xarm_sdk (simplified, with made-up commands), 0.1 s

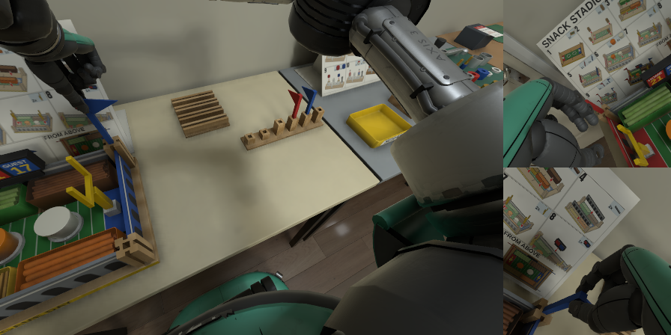R 525 85 211, -1 -2 -100, 100 1 -1, 0, tips 22 39 125, 22 59 126, 7 43 74, -10 40 66, -22 39 60. L 401 420 292, -2 -2 -100, -100 0 2, 22, tips 15 -28 124, 24 -65 126, 6 -65 126, -10 -40 66, -21 -39 59. Base. Head -26 48. Camera 133 -34 462, 48 -29 -82, -43 -90 7
right.set_servo_cartesian([524.9, 85.0, 210.6, -179.7, 1.0, 90.7])
right.set_gripper_position(0)
right.move_thumb(22.0, 38.8, 124.9)
right.move_index(21.7, 59.3, 125.5)
right.move_middle(6.6, 43.3, 73.8)
right.move_ring(-9.9, 40.3, 66.1)
right.move_little(-21.6, 38.9, 59.6)
left.set_servo_cartesian([400.8, 420.1, 291.7, 178.8, -1.0, -90.0])
left.set_gripper_position(195)
left.move_thumb(15.4, -28.2, 124.3)
left.move_index(23.6, -64.9, 125.6)
left.move_middle(6.2, -65.4, 125.5)
left.move_ring(-10.4, -40.3, 65.7)
left.move_little(-21.2, -39.4, 59.4)
base.move(0.0, 0.0, 0.0)
head.move(-26.0, 47.9)

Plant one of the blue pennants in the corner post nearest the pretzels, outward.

right.set_servo_cartesian([525.0, 85.1, 196.7, -179.7, 1.0, 90.7])
right.move_thumb(22.1, 46.0, 122.5)
right.move_index(21.1, 53.5, 123.9)
right.move_middle(6.1, 43.4, 74.2)
right.move_ring(-9.8, 40.6, 65.6)
right.move_little(-21.4, 38.9, 58.8)
left.set_servo_cartesian([400.7, 420.1, 291.8, 178.8, -0.9, -90.0])
left.set_gripper_position(197)
left.move_thumb(15.5, -28.1, 124.3)
left.move_index(23.6, -64.8, 125.6)
left.move_middle(6.2, -65.4, 125.6)
left.move_ring(-10.5, -40.4, 65.8)
left.move_little(-20.8, -39.5, 59.3)
base.move(0.0, -0.2, 0.0)
